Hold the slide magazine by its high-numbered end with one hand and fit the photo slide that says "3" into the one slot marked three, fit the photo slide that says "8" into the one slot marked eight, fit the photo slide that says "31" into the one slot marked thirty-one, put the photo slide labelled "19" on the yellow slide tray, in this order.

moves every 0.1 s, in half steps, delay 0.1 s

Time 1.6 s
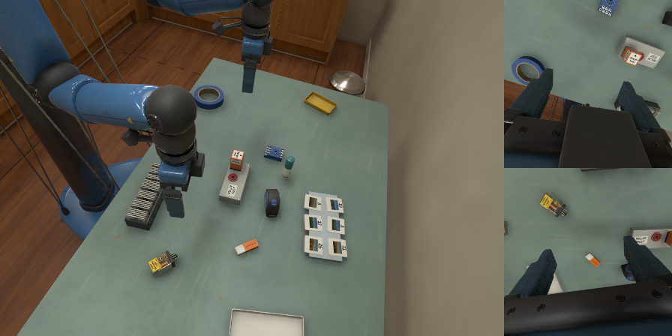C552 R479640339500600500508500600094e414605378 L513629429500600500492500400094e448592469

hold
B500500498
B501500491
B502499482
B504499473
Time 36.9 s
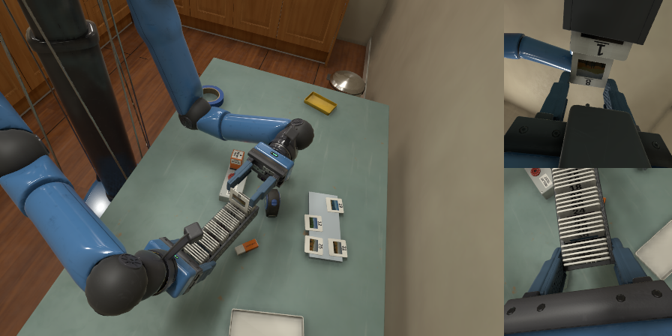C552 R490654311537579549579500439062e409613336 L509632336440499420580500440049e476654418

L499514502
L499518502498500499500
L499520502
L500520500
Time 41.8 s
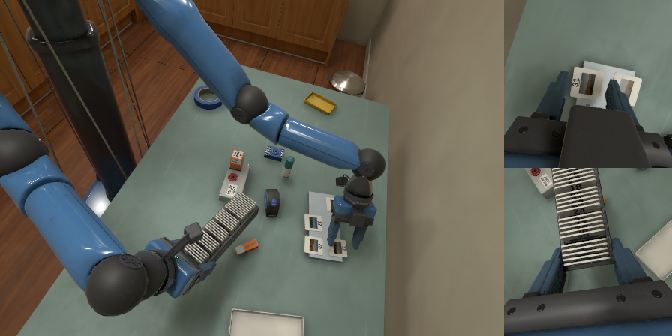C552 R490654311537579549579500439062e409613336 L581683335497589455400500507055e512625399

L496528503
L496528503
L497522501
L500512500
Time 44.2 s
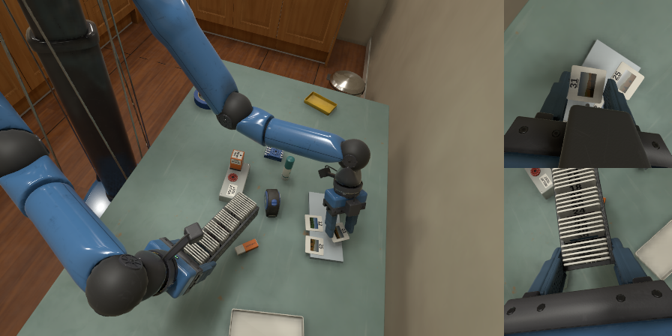C552 R490654311537579549579501439062e409612336 L580682345513592462406500466049e502637404

L481502588501406498500
L475516592500406496500
L471524590500410496500
L473528576498426495500
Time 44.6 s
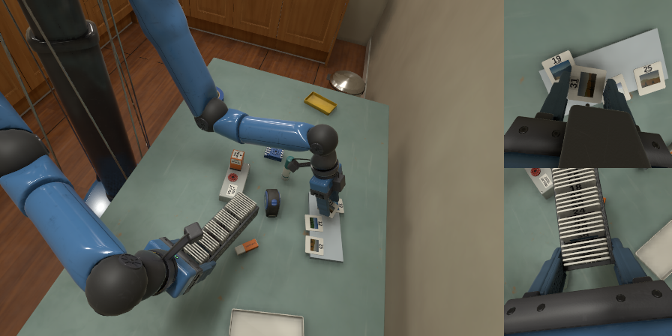C552 R490654311537579549579501439062e409612336 L575682365536591481450501413049e486649412

L479530554497448492500
L488526530498472495500
L497516512499490497500
L499508502
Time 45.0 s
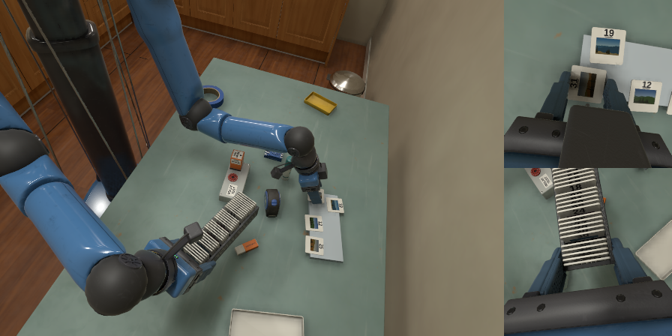C552 R490654311537579549579500439062e409613336 L571688377545589495489500401049e476654417

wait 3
L500498500500500500510
L500498500500500500506
hold
hold
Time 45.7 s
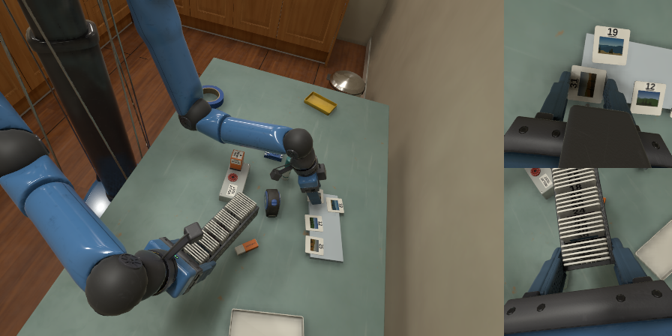C552 R490654311537579549579500439062e409613336 L571689377545589496490501401049e476654417

hold
hold
hold
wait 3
L499490502499502502503
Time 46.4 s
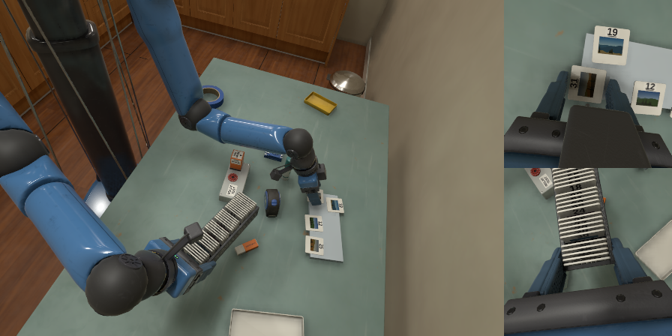C552 R490654311537579549579500439062e409613336 L571689377545589496490501401055e476654417

L499480502501508503500
L501480503505528509500
L500486504507550514500
L499494506507568519500
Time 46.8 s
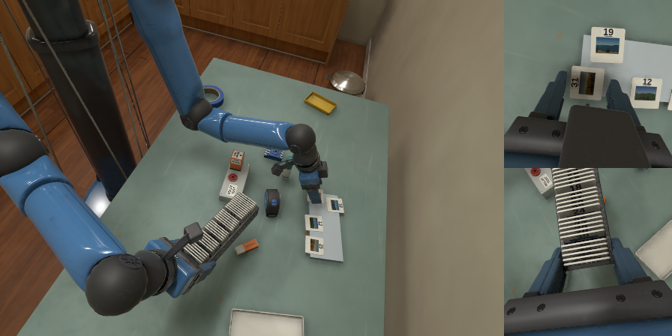C552 R490654311537579549579500439062e409613336 L571686377541591493480501402058e478653417

L498498508505584518500
L498496508499590513500
L498492508492590507500
L498486510487590500500
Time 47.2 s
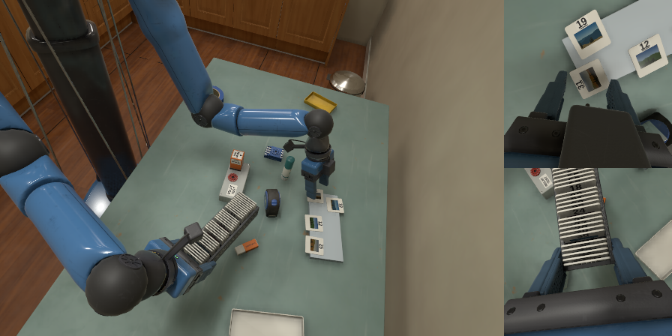C552 R490654311537579549579500439062e409613336 L571685379521595476428498431058e486650419

L499484513480590495500
L499486513477580492500
L499490511479566488500
L499500506485542491500
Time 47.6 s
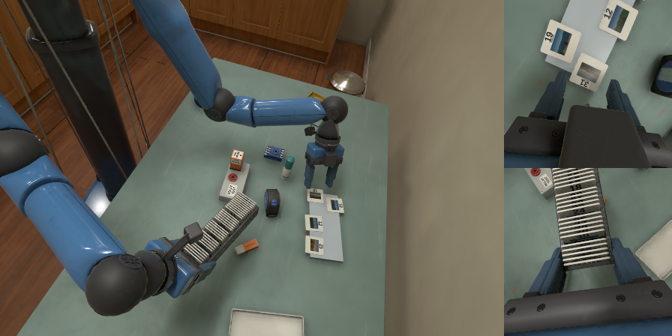C552 R490654311537579549579500439062e409613336 L570682381501590457401496490058e494647422

L500506504493520497500
L499506502498506499500
hold
hold
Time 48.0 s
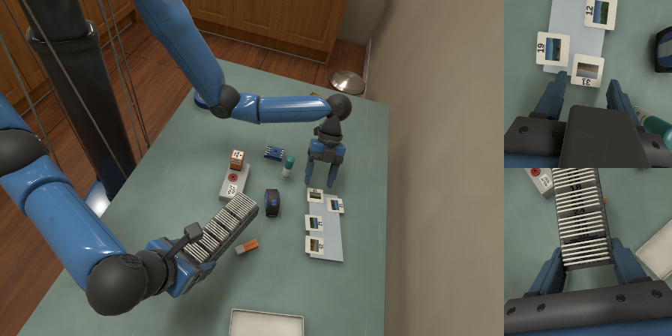C552 R490654311537579549579500439062e409613336 L571683382495587450401500510058e496646424

hold
L501508503
L501520503
L499528502500498500500
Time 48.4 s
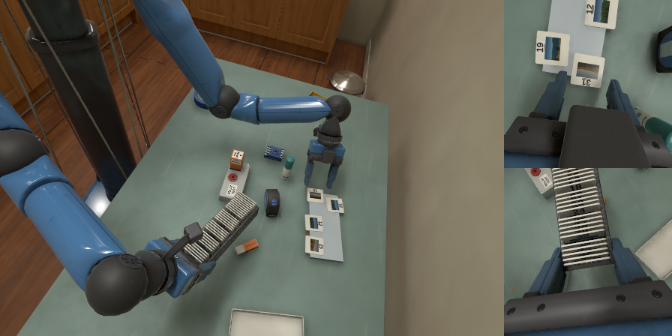C552 R490654311537579549579500439062e409613336 L571684382495587451401500510058e496646424

L499532502
L499524502
L499514502
L500506500
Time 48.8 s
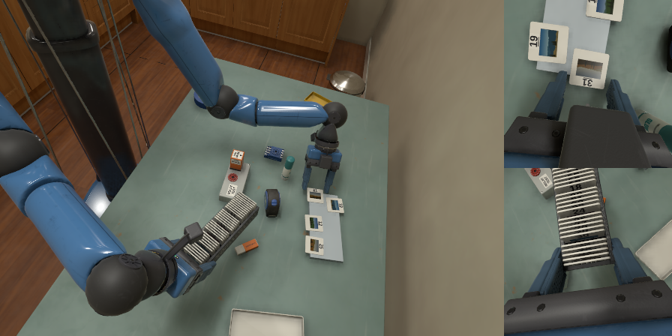C552 R490654311537579549579500439062e409613336 L570690382495587450400500509058e495647424

hold
hold
hold
L499500502500500500494
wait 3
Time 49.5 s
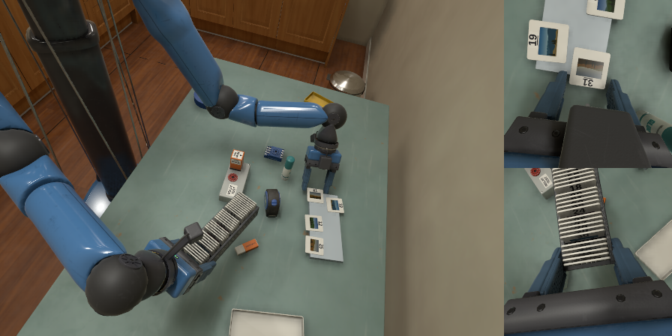C552 R490654311537579549579500439062e409613336 L571691382495587450400500509058e495647424

L500498500500500500494
hold
L500498500501500498494
hold
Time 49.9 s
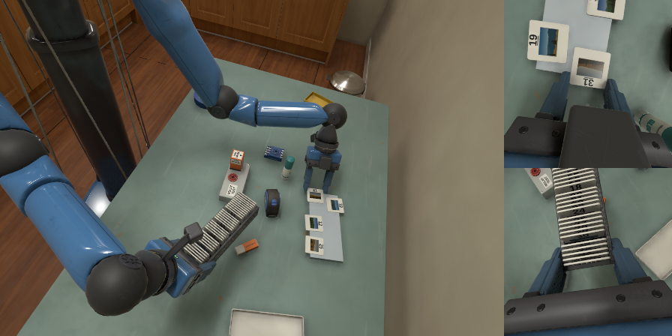C552 R490654311537579549579500439062e409613336 L571691382495587451400500509049e495647424

hold
hold
L498486499
L498472495498496504500
L492452474497482512500
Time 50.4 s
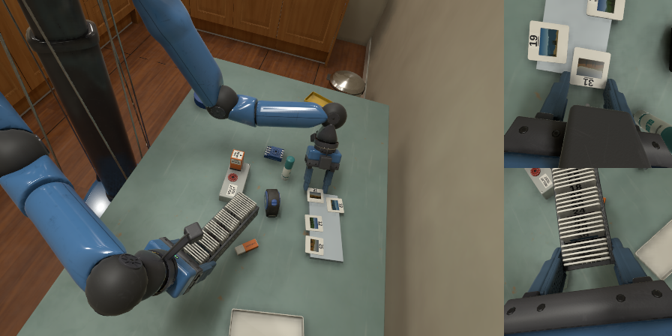C552 R490654311537579549579500439062e409613336 L571690382496587451400500509049e494647424

L483434450494468522500
L474426424491454533500
L464424406489444543500
L456422400490440550500
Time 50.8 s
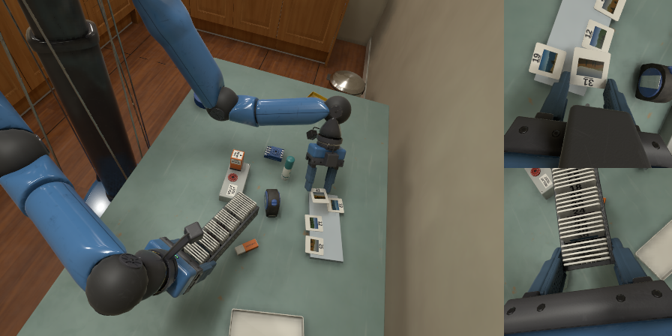C552 R490654311537579549579500439062e409613336 L567677372494584446402485486049e495646421

L448424403490440555500
L440424406492442560500
L433426411493444563500
L427428415496448565500
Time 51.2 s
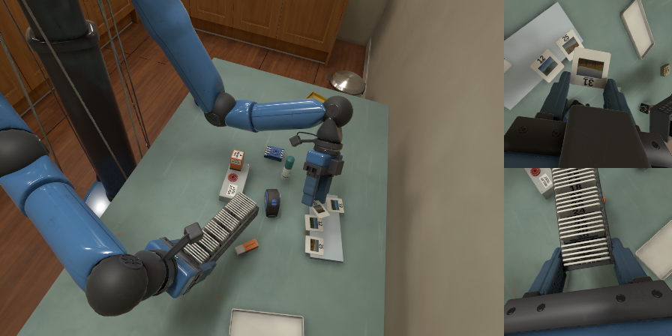C552 R490654311537579549579501439062e409613336 L556660350488577437431448449049e494645414

L419430418499450568500
L413430422502452572500
L408434428506454573500
L402436436511456576500
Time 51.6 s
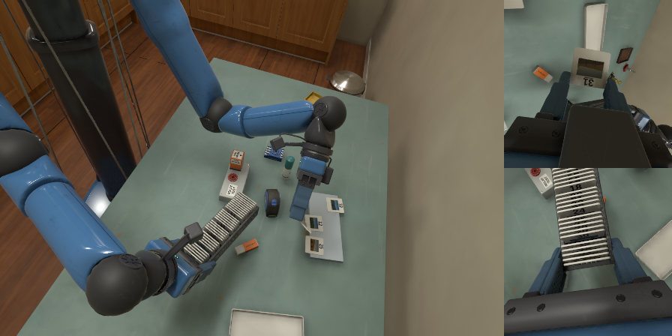C552 R490654311537579549579500439062e409613336 L539645332477568430488427433049e492645407

L395438442516458580500
L389442450519462582500
L384446459524466582500
L386454469528470577500
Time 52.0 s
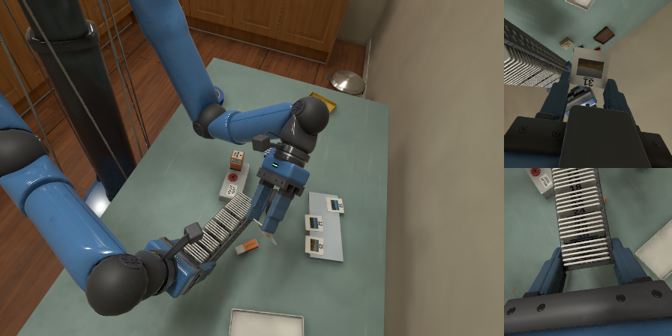C552 R490654311537579549579501439062e409613336 L516632319463558428550447431049e488645401

L394468477529474571500
L423500486522482552500
L454530494513490533500
L480536500506496516500
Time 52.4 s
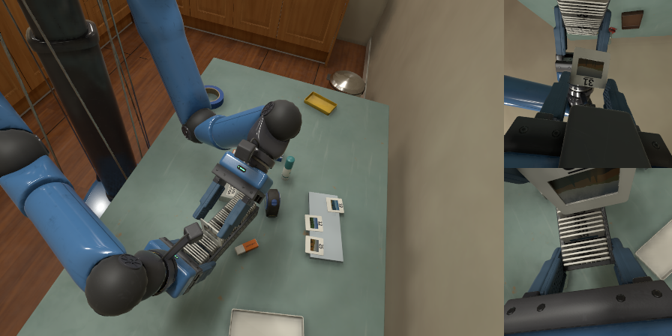C552 R490654311537579549579500439062e409613336 L496625313450551430577489437049e481647399

L496528500
L500516500
hold
hold
